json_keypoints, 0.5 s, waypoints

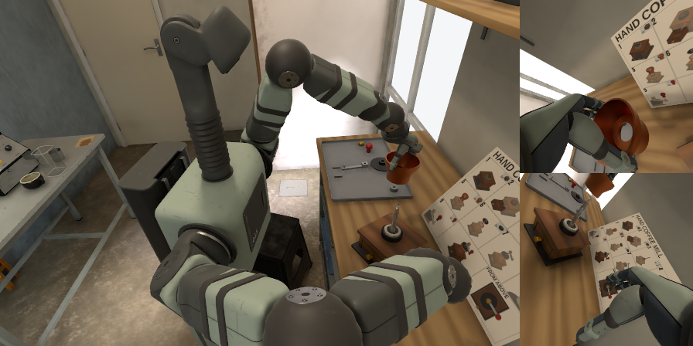R 522 -40 174, 1 0 -100, 56 83 1, 81, tips 13 -10 103, 18 89 104, 3 90 105, -11 90 102. L 467 321 250, -1 1 -100, -58 -81 0, 81, tips 13 12 102, 18 -92 103, 3 -88 105, -11 -84 103. Base. Camera 328 -438 780, -30 74 -61, 95 29 -12
{"right": {"points": [520.5, -40.4, 294.0, 493.8, -82.2, 173.7, 549.6, 1.5, 174.4], "thumb": [12.5, -10.4, 103.3], "index": [17.7, 89.0, 104.3], "middle": [3.3, 89.6, 105.3], "ring": [-10.5, 89.9, 102.2]}, "left": {"points": [468.9, 320.6, 369.5, 437.9, 280.2, 249.8, 496.4, 362.1, 249.3], "thumb": [13.0, 12.3, 101.7], "index": [17.5, -92.2, 102.9], "middle": [3.2, -88.4, 105.3], "ring": [-10.7, -84.0, 102.9]}, "base": [0.0, 0.0, 0.000]}

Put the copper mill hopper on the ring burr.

{"right": {"points": [520.6, -41.7, 293.6, 493.9, -83.3, 173.3, 549.7, 0.4, 174.0]}, "left": {"points": [458.1, 196.5, 401.7, 448.5, 150.0, 281.6, 465.9, 243.8, 281.8], "thumb": [12.7, 2.2, 104.4], "index": [16.4, -82.4, 105.8], "middle": [3.9, -86.5, 105.4], "ring": [-10.5, -82.5, 103.2]}, "base": [-0.1, 0.0, 0.000]}
